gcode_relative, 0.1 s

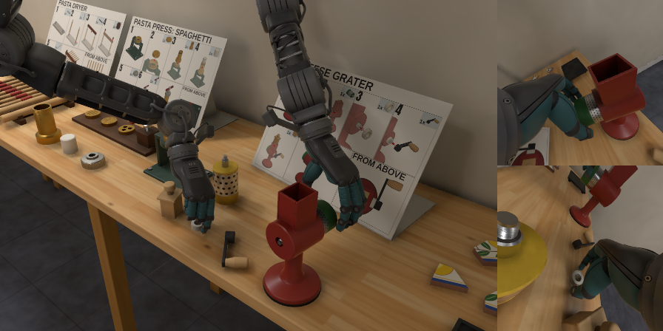R 225 -63 17, -3 -13 -99, 97 -24 0, 25, tips 15 19 124, 15 75 125, 6 44 74, -10 40 66. L 484 23 130, -1 -17 -99, -100 -3 1, 69, tips 15 -5 124, 21 -89 126, 4 -88 125, -12 -89 122. Camera 865 -547 637, -61 60 -52, 71 71 0

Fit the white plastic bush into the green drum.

T1 G91 G1 X0.0 Y0.1 Z-0.5 A0.0 B0.0 C0.0 S14.4
T1 M100 (thumb) 0.1 6.1 0.0
T1 M100 (index) 0.1 -6.1 0.0
T2 G91 G1 X0.0 Y-0.7 Z-0.2 A0.0 B0.0 C0.0 S55.7
T2 M100 (thumb) 0.0 -5.9 0.0
T2 M100 (index) 0.0 5.4 0.0
T2 M100 (middle) 0.0 5.9 0.0
T2 M100 (ring) 0.0 6.1 0.0
